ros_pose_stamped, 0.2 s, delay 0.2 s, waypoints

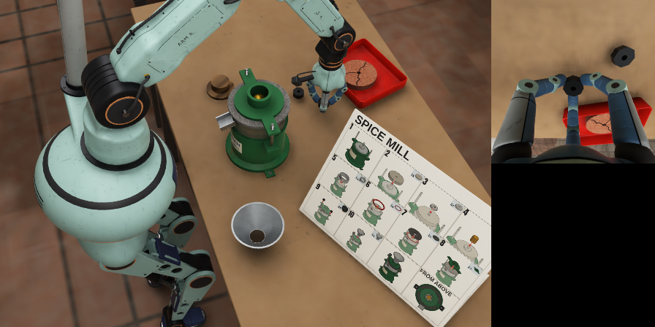R 505 46 45, 0 0 -100, 50 87 0, 25, tips 0 -20 146, 18 10 146, -18 10 146. Base. Camera -63 -894 1275, 20 54 -82, 94 -34 0
pose: {position: {x: 0.5046, y: 0.0461, z: 0.0452}, orientation: {x: 0.260, y: 0.966, z: 0.000, w: 0.001}}
gripper: {position: 0.0253}
thumb: {thumb_x: 0.0000, thumb_y: -0.0204, thumb_z: 0.1459}
index: {index_x: 0.0182, index_y: 0.0103, index_z: 0.1460}
middle: {middle_x: -0.0181, middle_y: 0.0101, middle_z: 0.1457}
base: {forward: 0.0000, left: 0.0000, turn_left: 0.000}

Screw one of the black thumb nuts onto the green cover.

pose: {position: {x: 0.4854, y: 0.0336, z: 0.1353}, orientation: {x: 0.194, y: 0.981, z: 0.001, w: 0.002}}
gripper: {position: 0.0114}
thumb: {thumb_x: 0.0000, thumb_y: -0.0112, thumb_z: 0.1420}
index: {index_x: 0.0044, index_y: 0.0031, index_z: 0.1392}
middle: {middle_x: -0.0048, middle_y: 0.0032, middle_z: 0.1391}
base: {forward: -0.0006, left: 0.0002, turn_left: 0.000}
